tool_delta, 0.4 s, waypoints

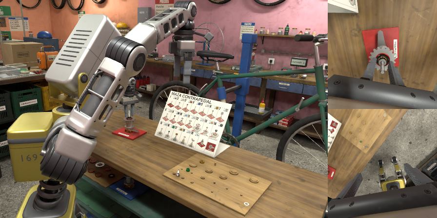R 65 164 882, 0 100 0, 21 0 -98, 110. L -196 533 1529, 0 100 0, -79 0 -62, 32. Base. Camera 661, 1 31 95, 100 -3 0

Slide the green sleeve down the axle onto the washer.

L516500463500500498497 B500500500
